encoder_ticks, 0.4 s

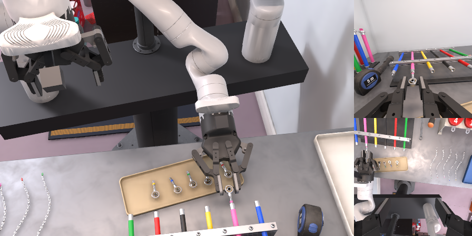R joints -10 14 -44 74 10 95 148, 421 -185 1155, 0 0 -100, 0 -100 0, 85. L joints 89 72 49 137 -36 -60 -43, 531 69 897, 98 -13 -14, -14 -99 -8, 25. Camera 835 -104 1609, -56 13 -82, 23 97 -1
1930,2212,1550,2892,2162,3131,3736,85,3060,2873,2605,3612,1634,1370,1556,25

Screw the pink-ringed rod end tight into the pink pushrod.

1931,2212,1550,2891,2162,3132,3736,85,2862,2745,2328,3607,1552,1178,1382,25
